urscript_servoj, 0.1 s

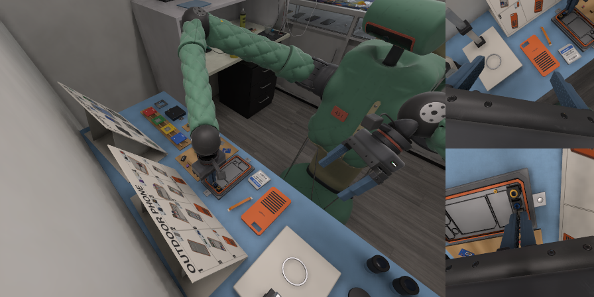R joints -57 137 55 113 108 -71 -33, 709 -190 859, 0 0 -100, 100 5 0, 5. L joints 103 53 -69 142 -100 85 -139, 552 114 1067, 62 -27 -73, -65 -70 -29, 110. Torso joints 460. Base. Camera 914 156 1483, -40 -52 -75, -77 64 -4
servoj([-0.9893, 2.3985, 0.9597, 1.9752, 1.8888, -1.2389, -0.5697]) # right
rq_move(243) # right
servoj([1.7965, 0.9330, -1.2114, 2.4798, -1.7532, 1.4908, -2.4263]) # left
rq_move(0) # left
set_torso([0.460])
set_base([0.000, 0.000, 0.0000])

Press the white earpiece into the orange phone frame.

servoj([-0.9877, 2.3976, 0.9599, 1.9779, 1.8884, -1.2384, -0.5682]) # right
rq_move(244) # right
